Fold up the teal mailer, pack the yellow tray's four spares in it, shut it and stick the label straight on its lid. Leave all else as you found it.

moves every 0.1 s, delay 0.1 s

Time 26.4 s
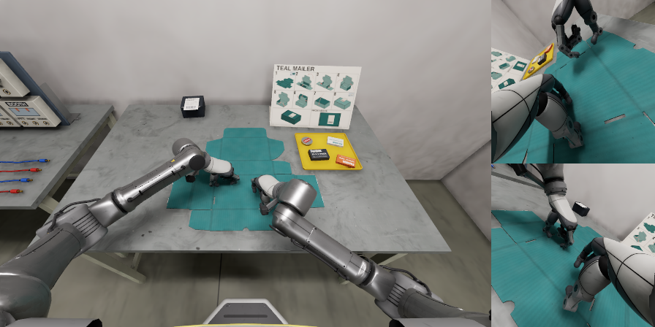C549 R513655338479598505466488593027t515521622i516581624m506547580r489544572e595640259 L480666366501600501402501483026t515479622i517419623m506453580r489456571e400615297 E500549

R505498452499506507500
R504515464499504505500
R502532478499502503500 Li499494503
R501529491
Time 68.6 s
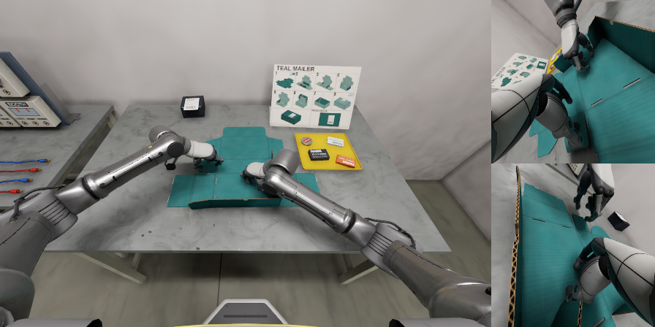C549 R509667365501600500422501563024t515521620i518574620m507547578r489544570e592627291 L463655383505599514402508479028t515480622i517419624m506453580r489457571e388601302 E500549

L487499516486499494500t500499501i500501500
L487500516485499494500
L487501517485499494500t500499500
L488505516486499495500
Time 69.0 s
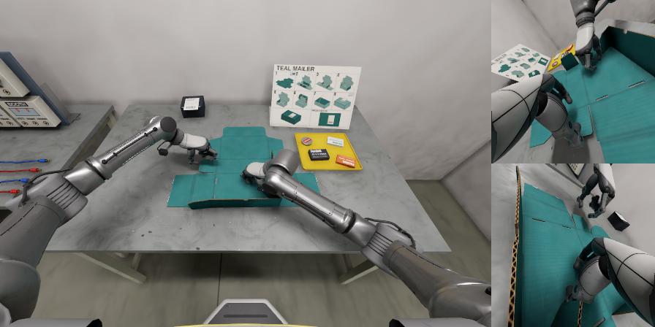C549 R509667365501600500422501563024t515520620i518573620m507547578r489544570e592627290 L458655388514599493404512476027t515480623i517419624m506453580r489457572e395597310 E500549

L491517513489499496500
L494528509492499497500
L497522504
L499509501
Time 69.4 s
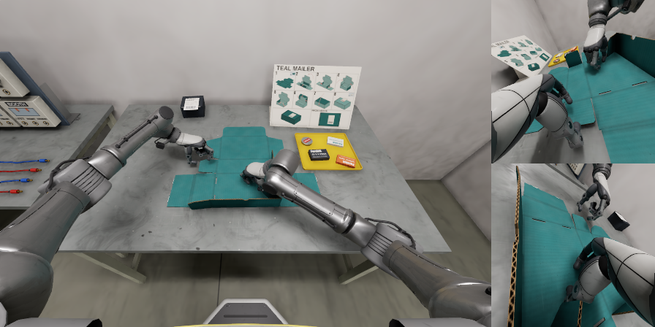C549 R509667365501600500422501563024t515520620i518573620m507547578r489544570e592627290 L454662392521595479405515473027t515479622i517420624m506453580r489457572e407596317 E500549

L499505500
L500507500
L502509501
L502509501
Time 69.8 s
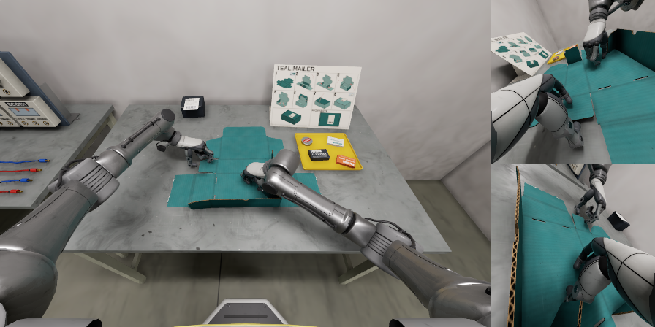C549 R509667365501600500422501563024t515520620i518573620m507547578r489544570e592627290 L454665392521596479405514473027t515479622i517420624m506453580r489457572e409597317 E500549

hold
hold
L500502500
Lt500501501
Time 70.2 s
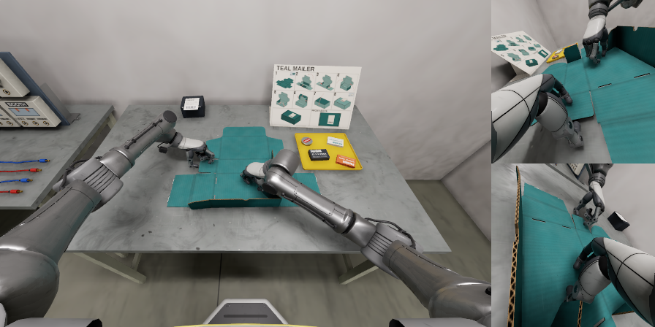C549 R509667365501600500422501562024t515521620i518573620m507547578r489544570e592627290 L455666392520596479405514473026t515479622i517420624m506453580r489457572e409597318 E500549

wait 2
L502502500
L503502500t500501501
L505502499
L506502498t500501502
L506502498
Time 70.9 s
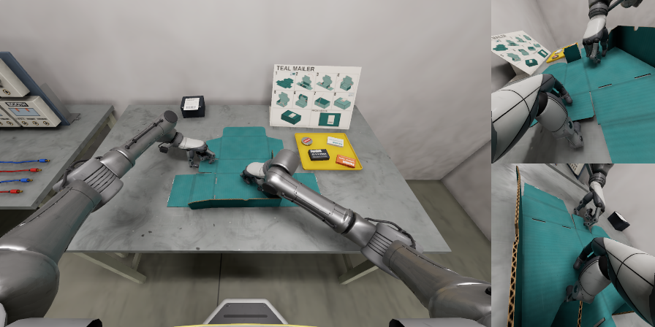C549 R509667365501600500422501563024t515520620i518573620m507547578r489544570e592627290 L456666392520596479405514473027t515479622i517420624m506453580r489457572e409598317 E500549

L506502499
L507503498
L507503498t500498501
L506501498t501496501
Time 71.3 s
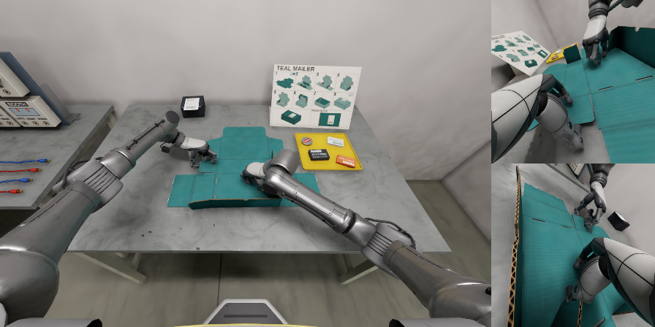C549 R509667365501600500422501563024t515520620i518573620m507547578r489544570e592627291 L458666392519596480405514473031t514484623i517420624m506453580r489457572e409598317 E500549

L505499498t501494501
L504496498t501492500
L505494498t502491499
L505492499t502489499
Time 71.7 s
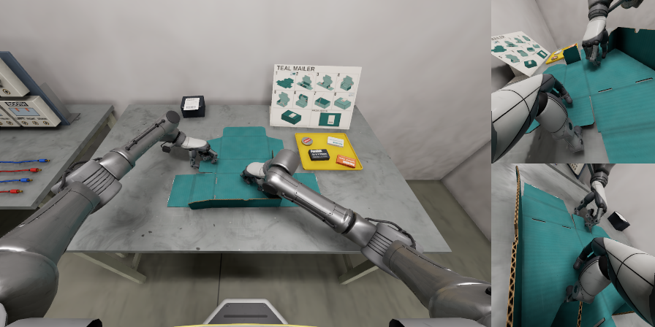C549 R510667365501600500422501563024t515520620i518573620m507547578r489544570e592627290 L458664391520596479405514473033t514485624i517420624m506453580r489457572e408598316 E500549

L505493500500500498500t502488498
L505495500t502488498
Lt502487498
Lt502487498
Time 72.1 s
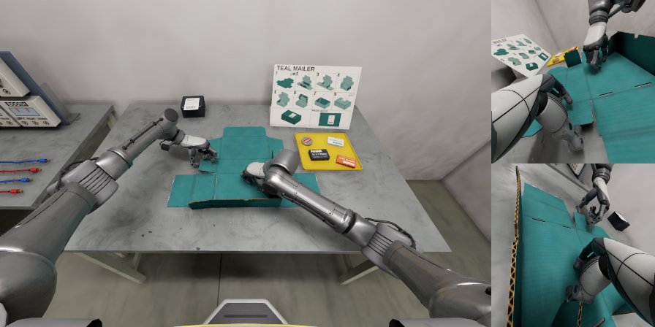C549 R510667365501600500422501563024t515520620i518573620m507547578r489544570e592627290 L459662391521596479405515473030t514483622i517420624m506453580r489457572e407597316 E500549

hold
hold
Lt500499500
Lt500501500
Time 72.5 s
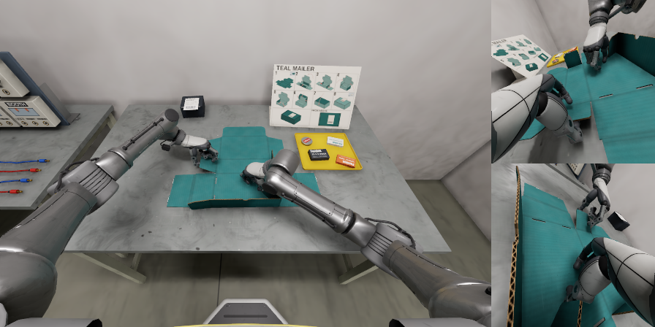C549 R509667365501600500422501563024t515520620i518573620m507547578r489544570e592627290 L459662391521595479405515473020t516472621i517420624m506453580r489457572e407598316 E500549

L502496500500500498500t500502501
R502516498 L504487500501500495500t500503501
L506482500502500492500t500503501
L508481500503500491500t500504500
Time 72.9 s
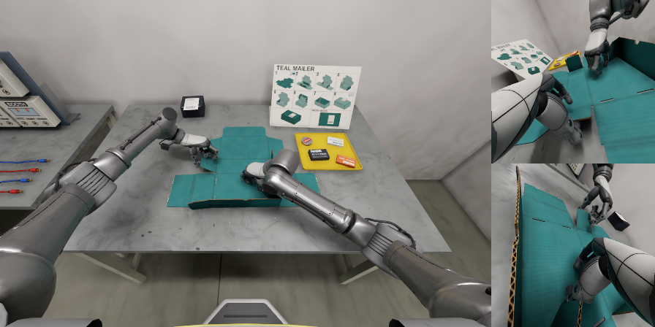C549 R509667364501600500422501562024t515521620i518574620m507547578r489544570e592627290 L461657391528594481406522473023t515476622i517420624m506453580r489457572e405598315 E500549

R501515499 L511482499502500492500e495500497
L513483500502500492500t500502500e497500498
L516486501502500493500t500501500e501501500
L518489501
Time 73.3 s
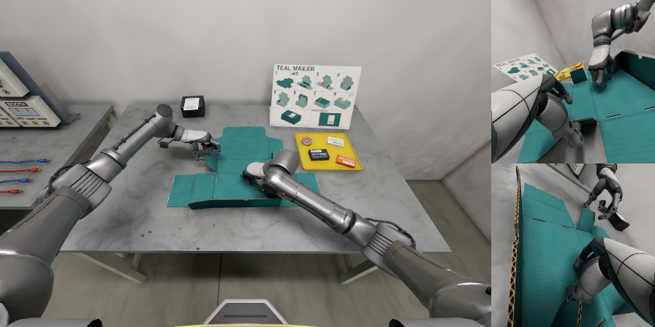C549 R509667365501600500422501562024t515521620i518574620m507547578r489544570e592627290 L467650391538591484409533474027t515480622i517420624m506453580r489457572e403599313 E500549

L520493502t500500499
L522497503
L522502503
L521507502t500499500
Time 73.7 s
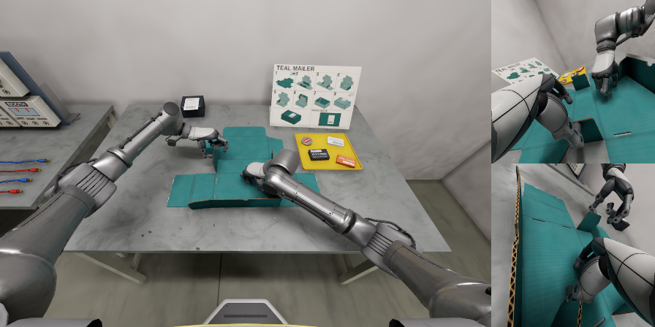C549 R509667365501600500422501562024t515521620i518574620m507547578r489544570e592627290 L476648392539591484410534474028t515480622i517420624m506453580r489457572e407599315 E500549

L521511500502500500500t500499500
L521514498506501501500
L520516497507502502500t500498500
L520517499
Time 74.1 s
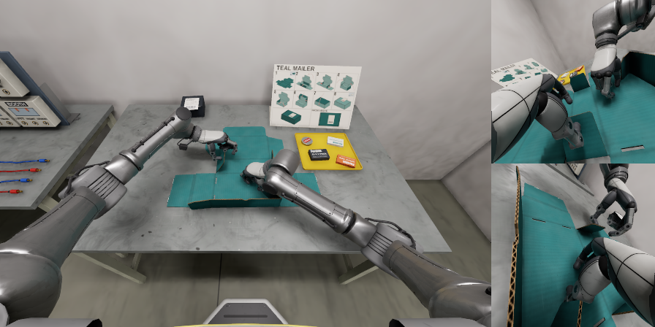C549 R509667365501600500422501563024t515521620i518574620m507547578r489544570e592627290 L484654392537592489409534478027t515480622i517420624m506453580r489457572e412602315 E500549

L519519500t500499501
L515522501501500500500
L510518500
L505509500
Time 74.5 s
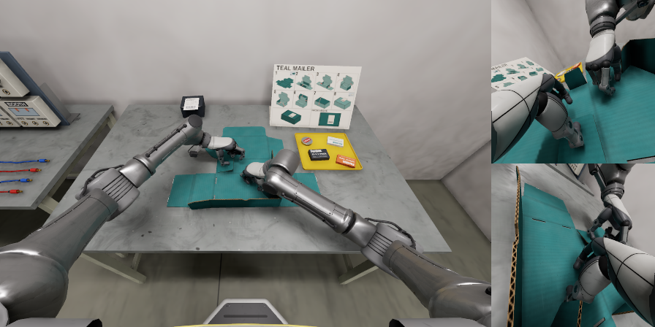C549 R509667365501600500422501562024t515521620i518574620m507547578r489544570e591627290 L491662392537592490408534479026t515479622i517420624m506453580r489457572e419605316 E500549

hold
hold
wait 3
R501514499 L499500500t500498500i500502500
L494493501501500502500t501495500i500505500
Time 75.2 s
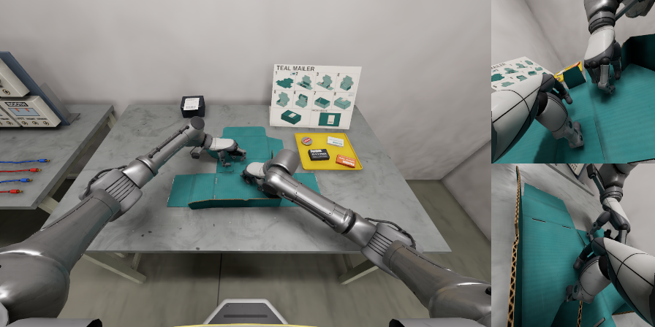C549 R509667365501600500422501562024t515521620i518574620m507547578r489544570e592627290 L491662392536593491408534479026t515478622i517420624m506453580r489457572e419605316 E500549

L489485502502501505500
L484484505501502509500t501495500i501505500e489482508
L481490507499504512500t501496500i501505500e498477514
L479498509498505513500t501496500i501505500e507477517
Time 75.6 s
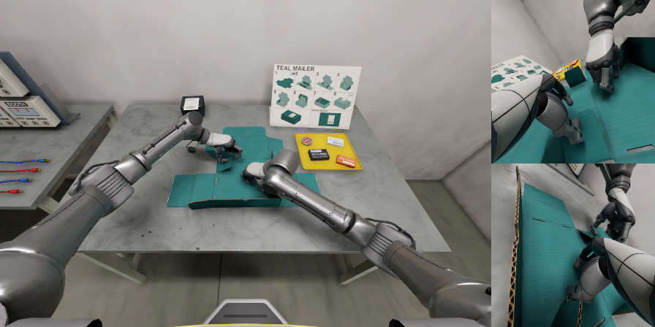C549 R509667365501600500422501563024t515521620i518574620m507547578r489544570e592627290 L485657394525596491404523482016t516472622i518426624m506453580r489457572e415599318 E500549

L480503510497504513500t501496500i500505500
L484504508499503510500t501496500i500505500
L488504504501502507500t500496500i500505500
L490504503501501505500t501496500i501505500
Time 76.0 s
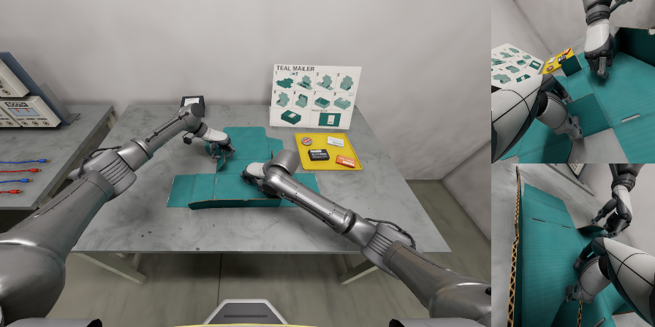C549 R509667364501600500422501563024t515521620i518574620m507547578r489544570e591627290 L477658396510599489401508487009t517467622i518432624m507453580r489457572e417594322 E500549

L490504503501501504500t501496500i501505500
L490504503501501503500t501496500i501505500
L489504502501501504500t501496500i500505500
L490505502501501504500t501496501
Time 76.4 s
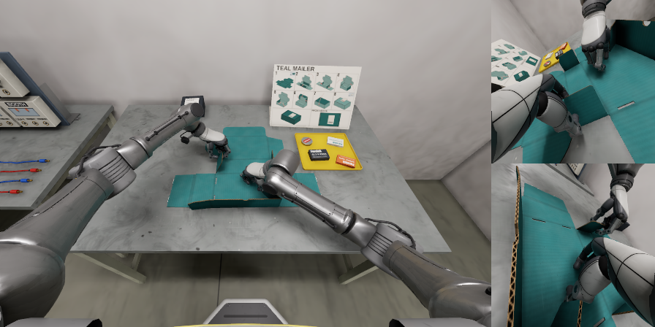C549 R509667364501600500422501563024t515521620i518574620m507547578r489544570e592627290 L472660398505599490401503488001t518463622i519437624m507453579r489457572e417593323 E500549

L491505502501501504500t500499500i500502499
L493504501501501502500t500495498i501507496m500500499r500500498
Lt500491496i502512494m500500497r500500497
Lt500491496i502512494m500500497r500500497
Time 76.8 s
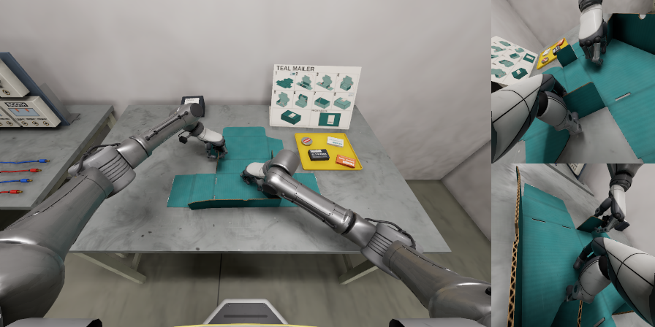C549 R509667364501600500422501562023t515521620i518574620m507547578r489544570e591627290 L470661398502600491401501489000t519457621i519440623m507453576r489457570e417592323 E500549

Lt500493497i502511494m500500497r500500497
Lt501486494i504516490m500500497r500500497
L500500499501500501500t501483492i504518489m500500497r500500497
L501494495505500501500t502481492i504519489m500500497r500500497
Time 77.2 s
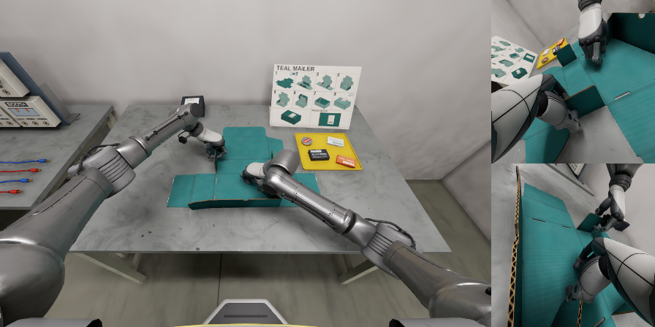C549 R509667364501600500422501562024t515521620i518574620m507547578r489544570e592627290 L469661398501600492401500489000t519457620i520442622m507453573r489456566e417592323 E500549

L501488490509499501500t502481492m500500497r500499497
L501485486511499501500t502480491i504519488m500499497r500499497
L501486483511499501500t502479490i504521487r500499497
L502488482511499500500t502479490m500499498r500499498
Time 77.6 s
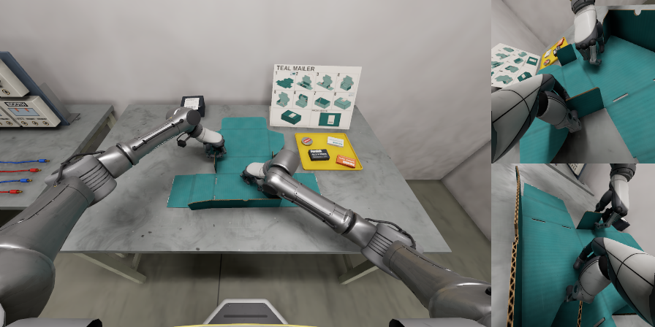C549 R509667364501600500422501562024t515520620i518573620m507547578r489544570e592627290 L470655394498600507401499488000t519456621i520443623m507452569r489455562e403595315 E500549

L503489481511499500500t502479489m500499499
L503491479511500501500t502479489i504521486r500499499
L503494477511500501500t502479489r499499499
L504496476510499501500t502479489
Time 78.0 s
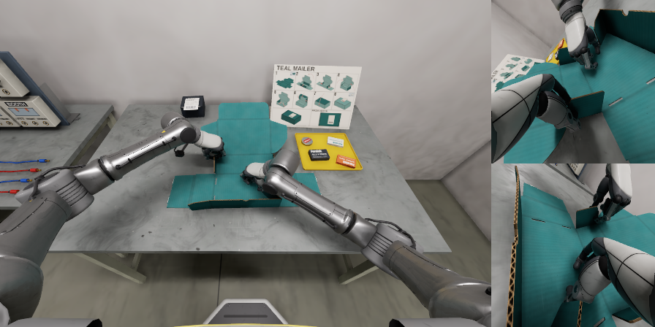C549 R509667364501600500422501562024t515520620i518573620m507547578r489544570e592627290 L470651388496597524401500486000t519456621i520443623m507452568r489454561e393598307 E500549

L504499476510499501500t502479489
L504502477511500501500t502479489
L503505477511500501500t502479489
L504507477509500501500t502479489
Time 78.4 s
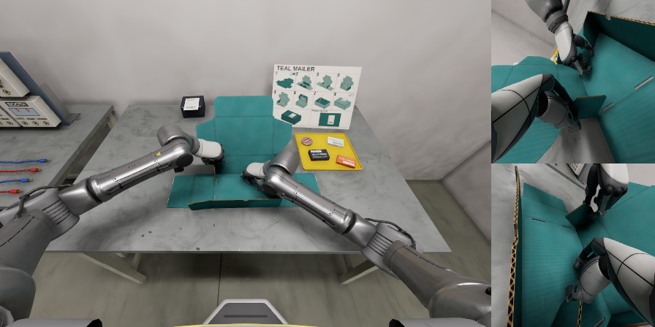C549 R509667364501600500422501562024t515520620i518573620m507547578r489544570e592627290 L470650380494592540401500485000t519457621i520443623m507452568r488454560e387605297 E500549

L503509479506500501500t503479489
L503510487t503479489
L502511495500500500500t503478490
L502512499t503478490
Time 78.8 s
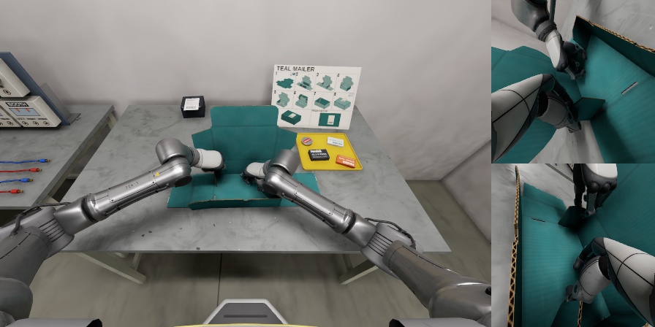C549 R509667365501600500422501562024t515521620i518574620m507547578r489544570e592627291 L471652375493589546401500484000t519457621i520443623m507452568r488454560e386609292 E500549

L502513499t502479490
L501513500t502479490
Lt502478490
Lt502478490
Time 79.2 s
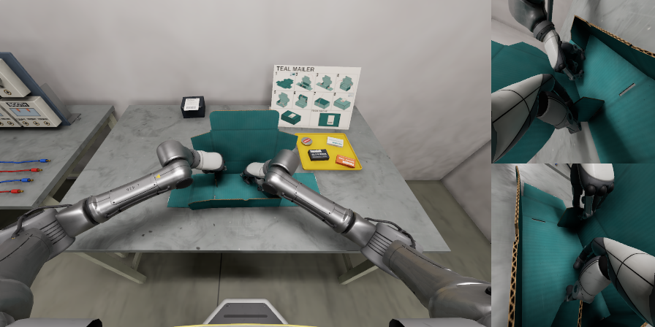C549 R509667365501600500422500562023t515521620i518574620m507547578r489544570e592627291 L471653375493589545401500484000t518458621i520444622m507452568r488454560e386610292 E500549

Lt502478490
Lt502478490i504519488
Lt502477490
R501512500t500501502m500500501 Lt502477490
R501502502t500500502i499507503r500500501 L500511502t502477490
R500489503501500500500 L500513502t502477490
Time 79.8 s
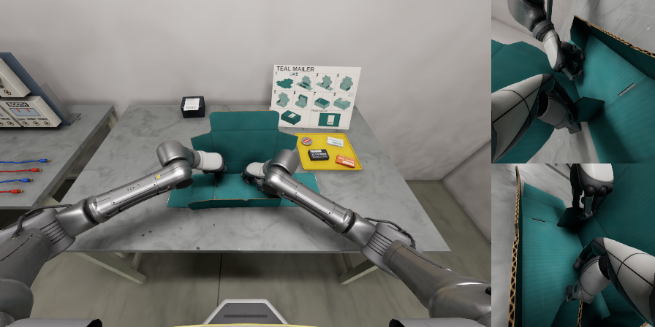C549 R509667365501600500422501562023t515521620i518574620m507547579r489544570e592627291 L471653375493589545401500484000t518458621i520444621m507452568r488454560e386610292 E500549

R499469502505496497500t500499502i499506503m500500501r500500501 Lt502477490
R500452498510492494500i499502501 Lt502477490
R501447494512490492500e510485514 Lt502477490
R504451493513489492500 L499509500t502477490
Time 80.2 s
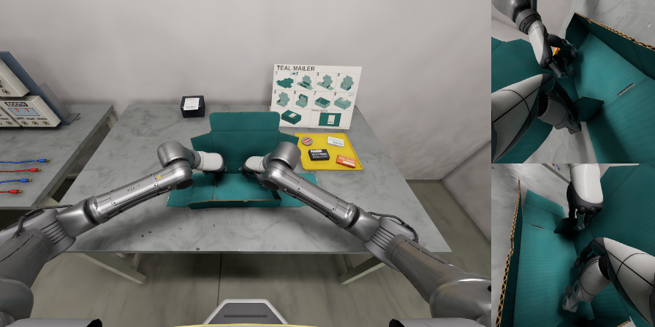C549 R510653364506599510417499556027t515521622i517581624m507547580r489544571e595622295 L471654374493589545401500484000t518459621i520445621m507452568r488454560e386610290 E500549

R507464491513489492500 Lt502477490
R511479488513489493500 Lt502477490
R514491485514489494500 Lt502477490
R516498484514489494500 Lt502477490
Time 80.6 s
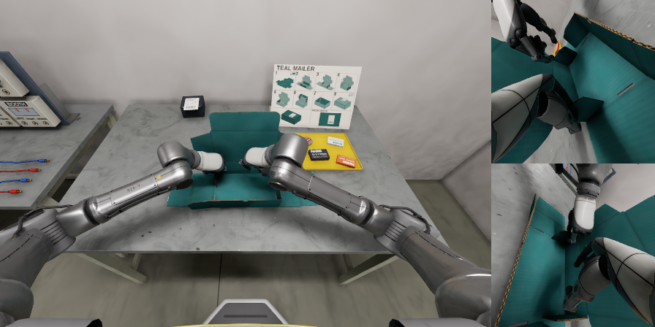C549 R513639361513594531409499542027t515520622i516581624m507547580r489544571e603619294 L471654374493589545401500484000t518459621i520445621m507452568r488454560e386610290 E500549

R517502483514489494500 Lt502477490
R517503483515489495500 Lt502477490
R517505483515489495500 Lt502477490
R517505484514489495500 Lt502477490
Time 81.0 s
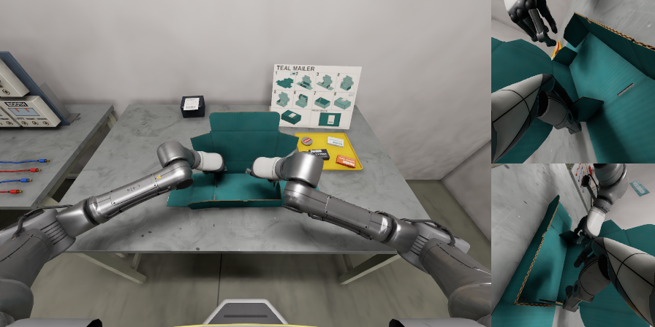C549 R520639355513583553404498527027t515520622i516581624m507547580r489544571e614619284 L471654374493589545401500484000t518459621i520445621m507452568r488454560e386610290 E500549

R517505484514489495500 Lt502477490
R518505484514489495500 Lt502477490
R518505484515489495500 Lt502477490
R517505485514490495500 Lt502477490
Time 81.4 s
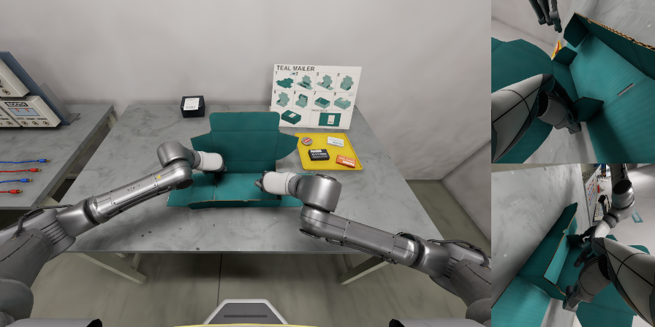C549 R527640349509569572401502511027t515520622i516581624m507547580r489544571e625617271 L471654374493589545401500484000t518459621i520445621m507452568r488454560e386610291 E500549

R510504490508494497500 Lt502477490
R503502497503498499500 Lt502477490
Lt502477490
Lt502477490
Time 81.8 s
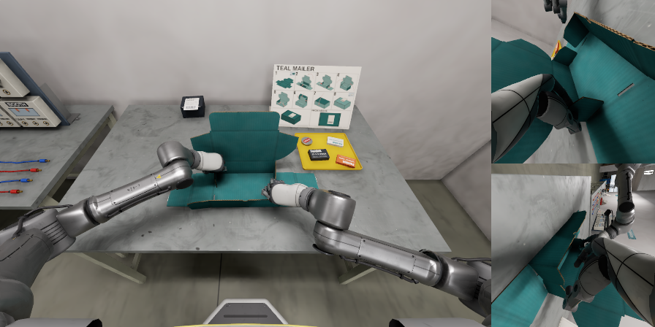C549 R531641346506561579400505503027t515520622i516581624m507547580r489544571e628616266 L471654374493589545401500484000t518459621i520445621m507452568r488454560e386610291 E500549

R500500500 Lt502477490
Lt502477490
Lt502477490
R500501500 Lt502477490
Lt502477490
R500500500 Lt502477490
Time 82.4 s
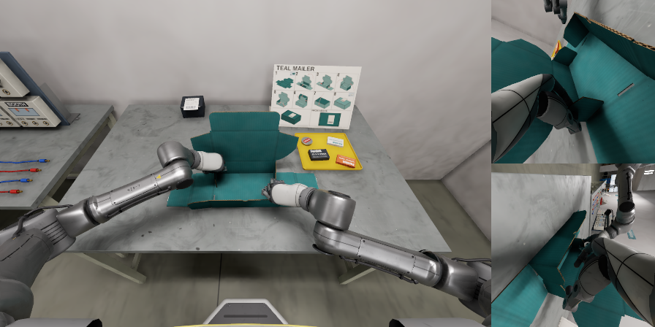C549 R531642346506561579400505504027t515520622i516581624m507547580r489544571e628616265 L471654374493589545401500484000t518459621i520445621m507452568r488454560e386610291 E500549

Lt502477490
Lt502477490
R500507509 L499510500t502477490
R499519526 L499512500t502477490
R498528539 L499513500t502477490
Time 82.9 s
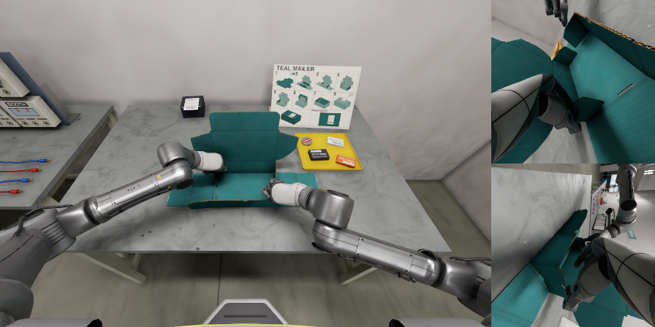C549 R531645351506561579400505504027t515520622i516581624m507547580r489544571e626617268 L471654375493589546401500484000t518459621i520445621m507452568r488454560e386610291 E500549

R498530542499500500500 Lt502477490
R499525535t501504500i501496500 Lt503477490
R501516523t501505500i501495500 Lt503477490
R502510513t501505500i501495500 Lt503477490
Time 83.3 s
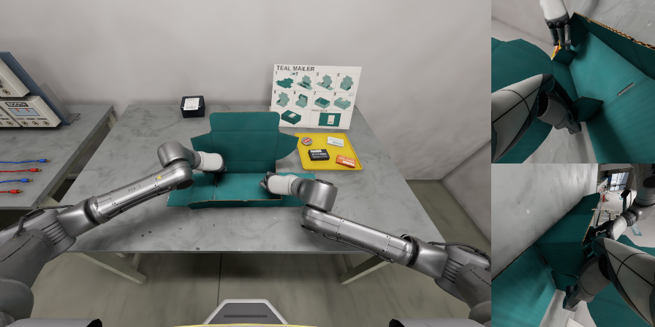C549 R531655365506562578400505504023t515523622i517578624m507547580r489544571e621618274 L471655374493589545401500484000t518459621i520445621m507452568r488454560e386610290 E500549

R502508510t501505500i501495500 Lt503477490
R501508510t501504500i501495500 Lt503477490
R501509510t501505500i500495500 Lt502477490
R503512511t501505500i500495500 Lt502477490
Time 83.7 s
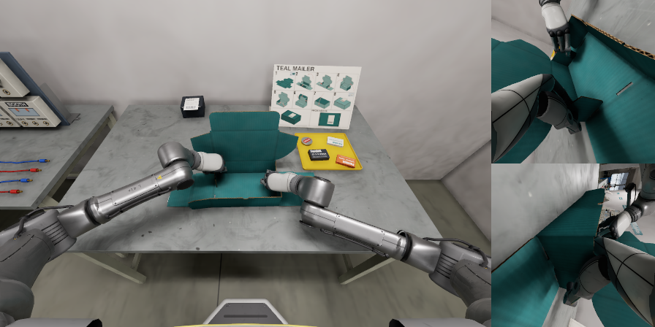C549 R531657369505561579400504503014t516529622i518572624m507547575r489544571e620618277 L471655375493589545401500484000t518459621i520445621m507452568r488454560e387610291 E500549

R504514513t501505500i500495500 Lt502477490
R504515512t500499500i501495500 Lt502477489
Ri501495500 Lt502477489
Ri501495500 Lt502477489
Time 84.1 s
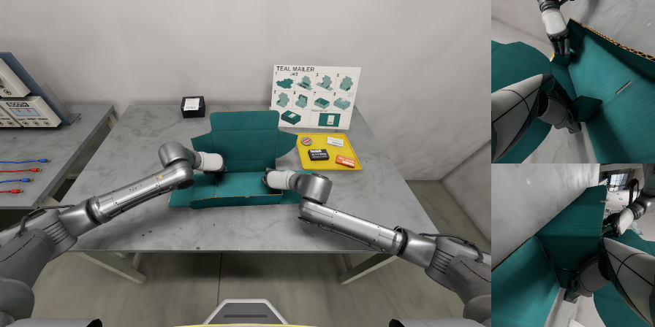C549 R531659372506562578400505503010t516531622i519566624m507548575r489544571e619618279 L472655376493589545401500484000t518458621i520444621m507452568r488454560e387611292 E500549

Ri500495500 Lt502477489
Ri500495500 Lt502477490
Ri500495500 Lt502477490
Ri501494500 Lt502477490
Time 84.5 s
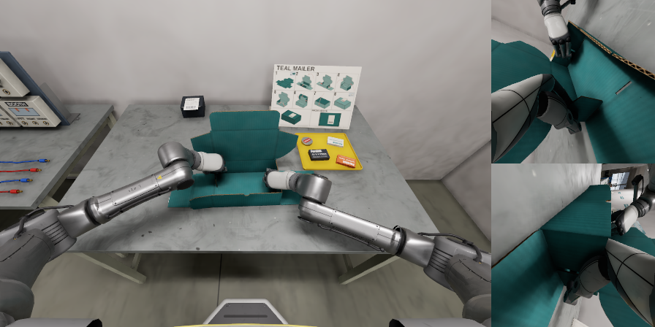C549 R531661373506562578400505504008t516530622i519560624m507548579r489544571e619618279 L471655375493589545401500484000t518459621i520445621m507452568r488454560e387610291 E500549

Rt500501500i500499500 Lt502477490
Rt501507498i501495496m500499500r500500499 Lt502477490
Rt501515496i502488492m500499498r500500497 Lt502477490
Rt502522492i504482487m500500497 Lt502477490
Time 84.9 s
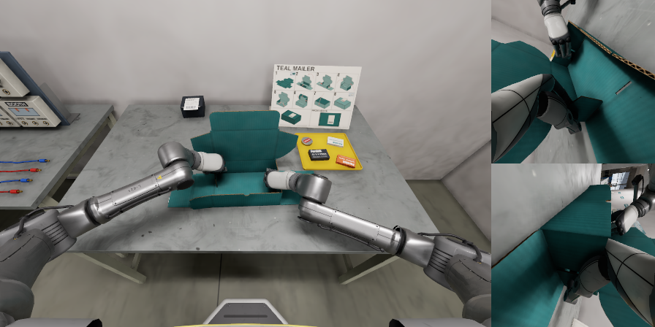C549 R531661373506562578400505504000t517535621i520553621m507547578r489544570e619618279 L471655375493589545401500484000t518459621i520445621m507452568r488454560e387610291 E500549

Rt501520492i503485490m500500496r500500497 Lt502477490
Rt502521492i503486492r500500497 Lt502477490
Rt502521492m500500497 Lt502477490
R501503499t502521492i503486491m500500497r500500497 Lt502477490
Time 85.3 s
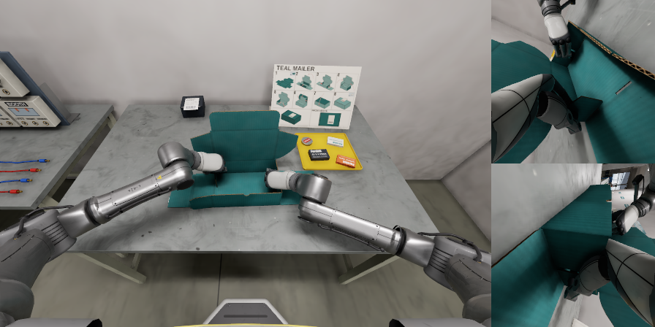C549 R531661373506562578400505503000t517536621i521550620m507547574r489546568e619618279 L471655375493589545401500484000t518459621i520445621m507452568r488454560e387610291 E500549

R501506499t502521491m500500497r500500497 Lt502477490
R501509500t502521491m500500497 Lt502477490
R502511500t502522491m500500497r500500497 Lt502477490
R502512499t502521492m500500497r500501497 Lt502477490
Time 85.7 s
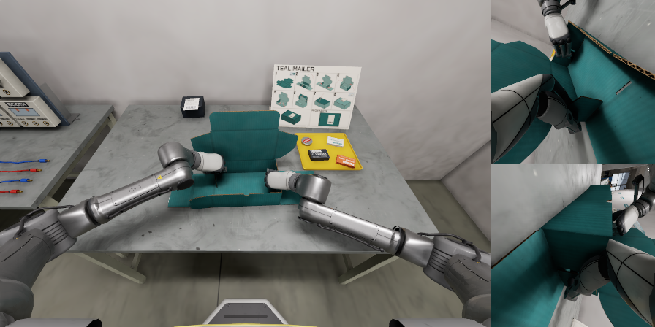C549 R531661373506562578400505503000t517536621i521550619m507548571r489547566e619618279 L471655375493589545401500484000t518458621i520444621m507452568r488454560e387610291 E500549

R502512499t502521492m500501497 Lt502477489
Rt502521492r500501497 Lt502477489
Rt502521492r500500498 Lt502477490
Rt502521492 Lt502477490
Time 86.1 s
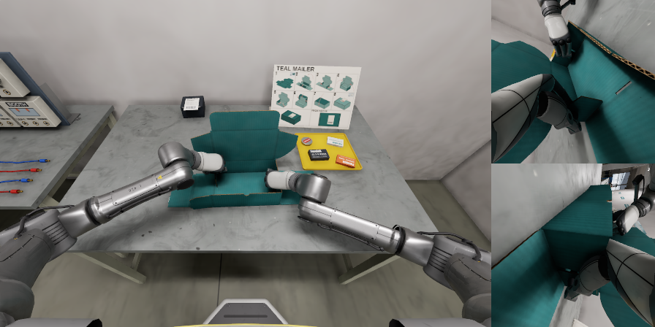C549 R531661373506563578400505503000t517536621i521550619m507549569r489548562e619618280 L471655375493589545401500484000t518459621i520445621m507452568r488454560e387610291 E500549

Rt502521492r500499498 Lt502477490
Rt502521492 Lt502477490
Rt502521492 L499508499t501488496i502510495
Rt502521492 L499504499t500500499i500501500
Rt502521492 L499502499t500501500i500499500
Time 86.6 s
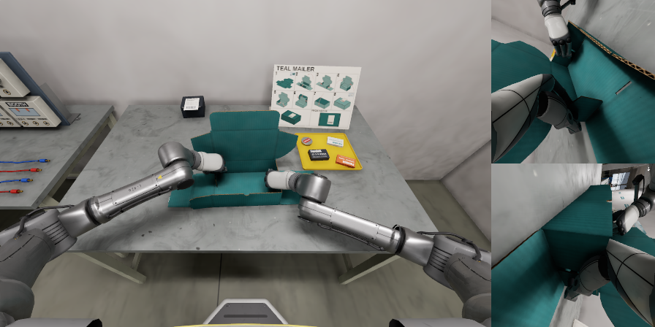C549 R531661373506563578400505503000t517536621i521550619m507549568r489547560e619618280 L471655375493589545401500484000t518458621i520444621m507451568r488454560e387610291 E500549

Rt502521492
Rt502521492 Lt500501500
Rt502521492 Lt500502500i500499500
Rt502521492 Lt499505500i499495500m500500501r500500501
